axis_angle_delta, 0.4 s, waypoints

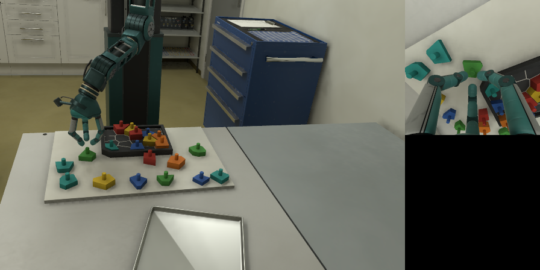R 343 -253 82, -1 0 -100, -48 88 0, 22, tips 0 -19 152, 17 10 153, -16 9 152. Base. Camera 1451 -353 691, -81 37 -46, 37 92 10

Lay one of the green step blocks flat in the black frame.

position: 0.2 0.0 -2.3; rotation: 0.13 -0.58 0.81 0.6; gripper: 2.1; thumb: 0.0 0.0 0.0; index: -0.1 0.0 0.0; middle: 0.0 0.0 0.0
